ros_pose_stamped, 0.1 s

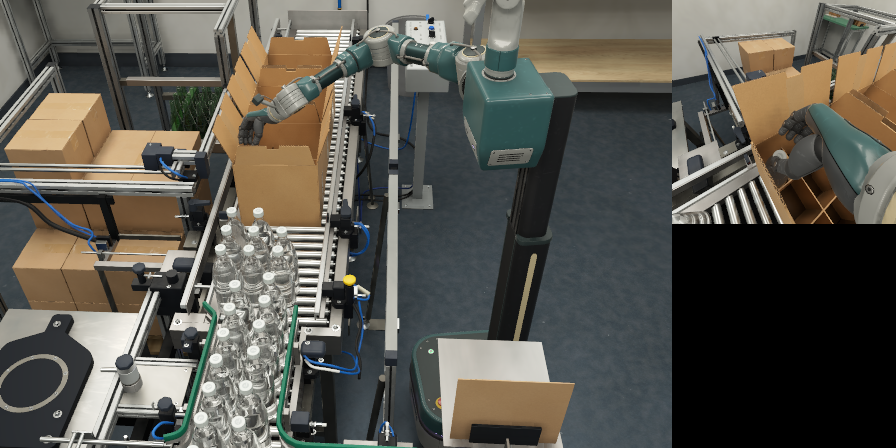R 703 -317 299, 42 26 -87, 52 -85 0, 36, tips 15 21 124, 21 73 125, 4 73 126, -12 73 121, -28 75 109. Base. Camera 522 1422 1436, -3 -76 -65, -100 7 -3
pose: {position: {x: 0.7029, y: -0.3169, z: 0.2991}, orientation: {x: -0.931, y: -0.262, z: -0.245, w: 0.069}}
gripper: {position: 0.0363}
thumb: {thumb_x: 0.0148, thumb_y: 0.0214, thumb_z: 0.1244}
index: {index_x: 0.0213, index_y: 0.0726, index_z: 0.1250}
middle: {middle_x: 0.0036, middle_y: 0.0728, middle_z: 0.1257}
ring: {ring_x: -0.0123, ring_y: 0.0727, ring_z: 0.1212}
little: {little_x: -0.0276, little_y: 0.0747, little_z: 0.1093}
base: {forward: 0.0000, left: 0.0000, turn_left: 0.000}

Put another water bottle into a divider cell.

pose: {position: {x: 0.7020, y: -0.3084, z: 0.3521}, orientation: {x: -0.930, y: -0.270, z: -0.240, w: 0.071}}
gripper: {position: 0.0369}
thumb: {thumb_x: 0.0148, thumb_y: 0.0204, thumb_z: 0.1244}
middle: {middle_x: 0.0036, middle_y: 0.0725, middle_z: 0.1256}
ring: {ring_x: -0.0123, ring_y: 0.0737, ring_z: 0.1212}
little: {little_x: -0.0276, little_y: 0.0749, little_z: 0.1093}
base: {forward: -0.0002, left: 0.0003, turn_left: 0.001}
